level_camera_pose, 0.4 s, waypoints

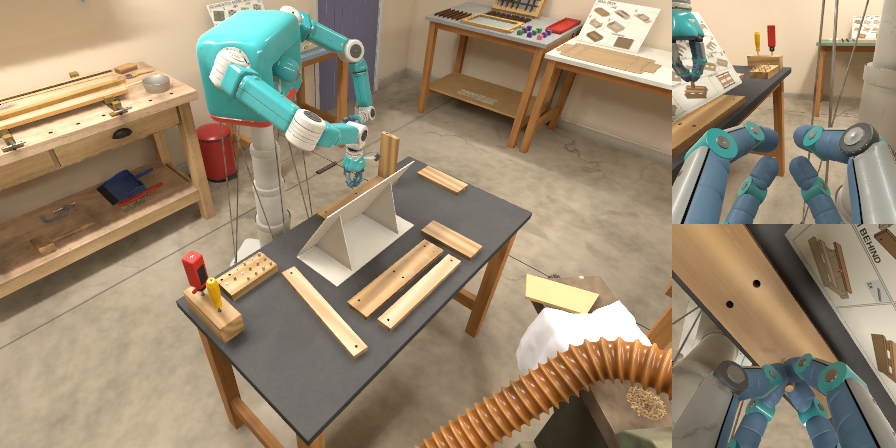R 71 923 1321, 0 100 1, -58 1 -82, 2, tips 0 -4 121, 7 0 123, 0 12 123, -7 0 123. L 44 906 1694, -49 -1 -87, -62 -70 36, 19, tips 0 18 122, 14 0 123, 0 -14 123, -15 0 123. Base. Camera 1033, 0 65 76, 100 -1 0
R518731580500600501442501418002t500500500i500500500m500500500r500500500 L511727673451499413438430536019t500500500i500500500m500500500r500500500 B500500500

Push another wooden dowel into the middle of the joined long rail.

R523742596500600500450500413000t500512492i484501491m501479487r515501491 L511726673450499413438430536015t500496501i499500500m500501500r501500500
